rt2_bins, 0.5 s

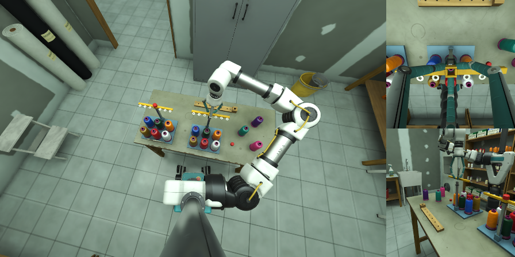R 468 -98 283, 0 0 -100, -64 -77 0, 24, tips 0 -18 199, 17 10 199, -16 10 199. Base. Camera 76 -5 1033, 36 2 -93, 3 -100 0

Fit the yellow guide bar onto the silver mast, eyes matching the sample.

0 130 127 117 125 133 126 241 128 128 128 128 128 128 128 128 128 128 128 128
